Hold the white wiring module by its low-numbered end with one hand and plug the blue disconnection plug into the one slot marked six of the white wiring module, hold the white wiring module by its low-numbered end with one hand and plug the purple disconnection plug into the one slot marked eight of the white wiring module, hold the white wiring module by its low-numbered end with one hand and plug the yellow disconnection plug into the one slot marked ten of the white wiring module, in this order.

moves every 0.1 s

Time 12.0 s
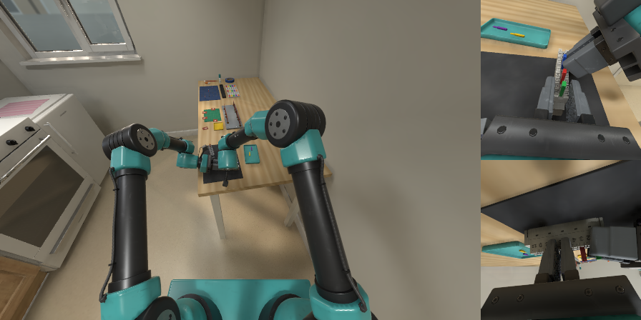C545 R486668404496581559400500493006 L476669408596525507507500400020

R501501500500500500506
hold
hold
R500499499
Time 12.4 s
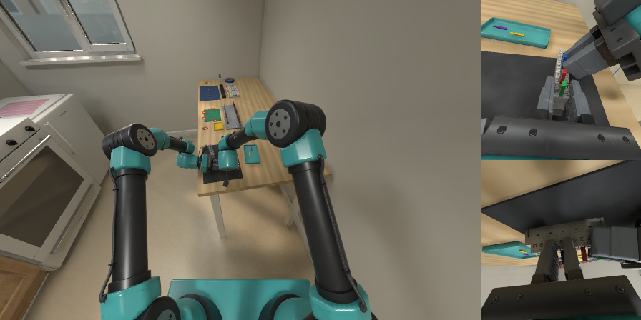C545 R486668404496581559400500493012 L476669408596526507507500400020

R501495497
R501489496500501501500
R502478493501505505500
R505469492503512511500
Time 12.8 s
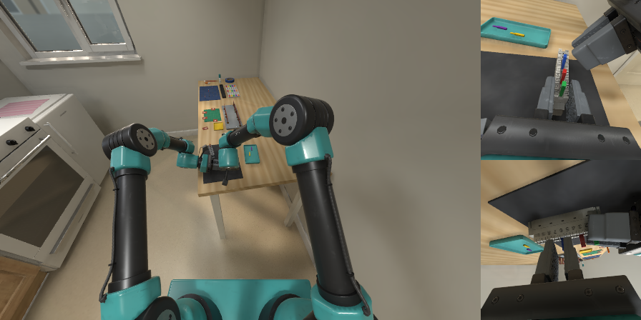C545 R487661402495580560400495498012 L476669408596526507507500400020

R511471502503523521500
R517479515503534529520
R520490526502539533500
R519499531502539533500
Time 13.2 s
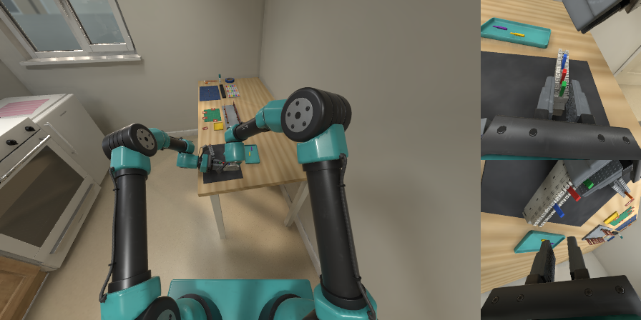C545 R494653409493575566423454544026 L476669408596526507507500400020

R520503535502540534500
R519504534502538534500
R520504534502537536500
R520503534503537537500
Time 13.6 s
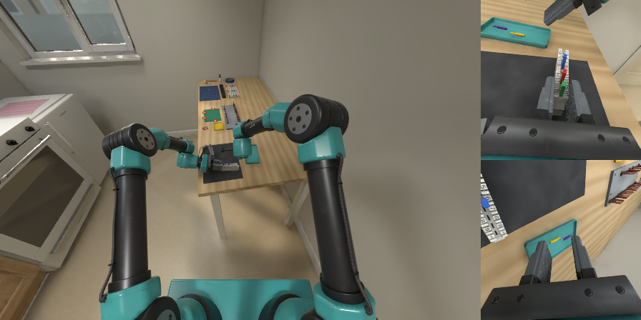C545 R503655424494570571489428569032 L476669408596526507507500400020

R519503534503536536500
R520503534504536536500
R519503533504535537500
R519505533504534538500
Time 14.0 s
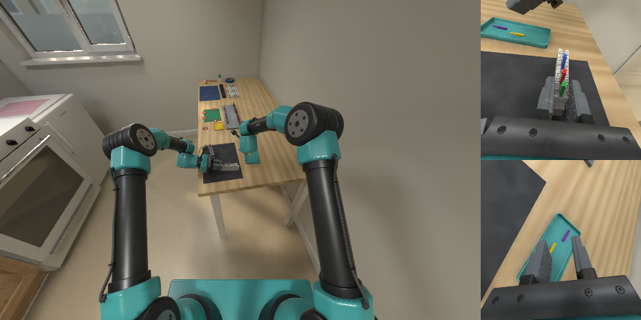C545 R511656439497564577561441552032 L476669408596526507507500400020

R519508533505533539500
R518512530504531538500
R515516524503528534500
R513519519502524529500
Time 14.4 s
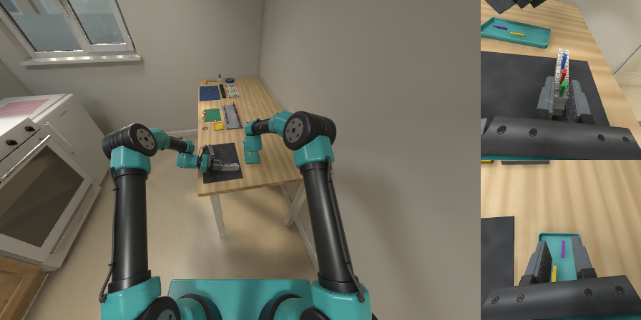C545 R518662451499559580598483513032 L476669408596526507507500400020

R507516511501516521500
R504510506501510513500
R502504503501505506500
hold
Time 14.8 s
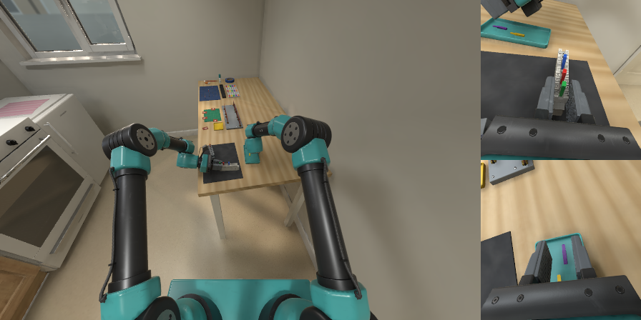C545 R520666454500558581600501500032 L476669408596526507507500400020

R500500500
hold
R499501500500500500484
R500506500
R500512500
